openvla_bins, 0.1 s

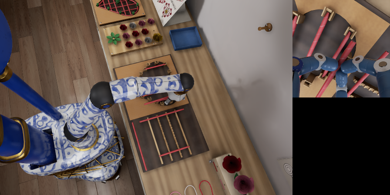R 132 -2 1099, -9 24 97, 29 94 -20, 5, tips 0 -14 132, 6 5 132, -8 5 132. Base. Camera 1092, 6 -34 -94

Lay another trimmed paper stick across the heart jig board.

122 106 136 124 129 128 0 128 128 128 128 128 128 128 128 128 128 128 128
